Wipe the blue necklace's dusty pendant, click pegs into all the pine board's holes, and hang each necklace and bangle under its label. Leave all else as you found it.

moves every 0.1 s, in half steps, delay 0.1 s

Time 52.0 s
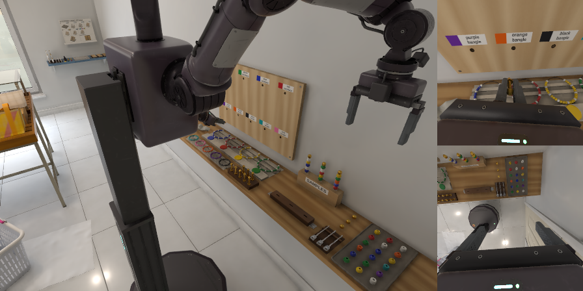C531 R584572377500600500557500418110e512494352 L499663590577543547548509413011e411624490

L475472579516490451500
L482476567513488456500
L496482552511492471500
L511488540507498485500
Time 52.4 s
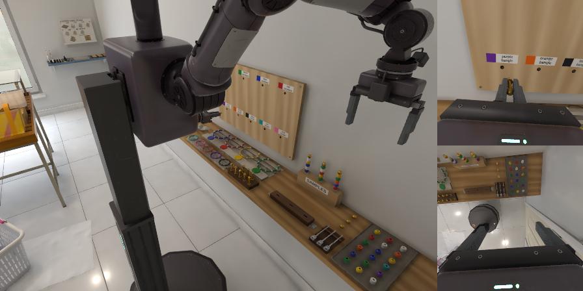C531 R584572377500600500557500418110e512494352 L493657608583508555556501417011e414623503

L514494527504500493500
L511496516
L506498506
hold
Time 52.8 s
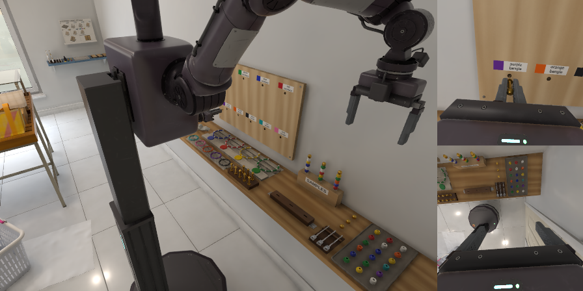C531 R584572377500600500557500418110e512494352 L496656614583500556556500417011e418620511

hold
hold
hold
hold
hold
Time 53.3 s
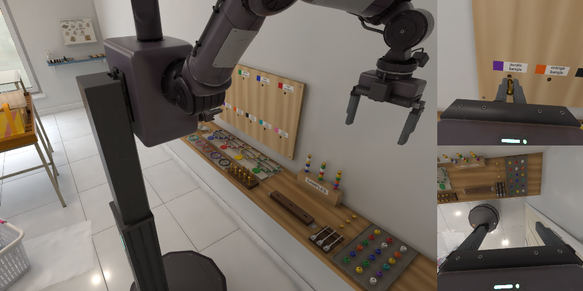C531 R584572377500600500557500418110e512494352 L496656615583500556556500417011e418620511

L499498497
hold
hold
L498500499
hold
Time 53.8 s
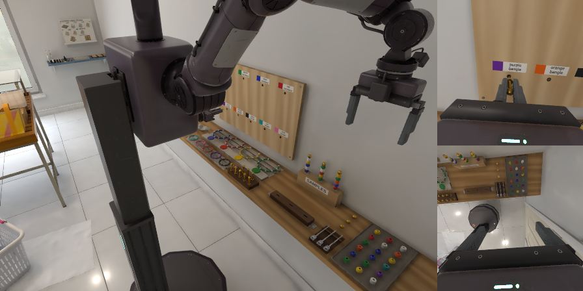C531 R584572377500600500557500418110e512494352 L497656614583500556556500417011e418620511

L501502503
L504506505
L507506507
L511502509
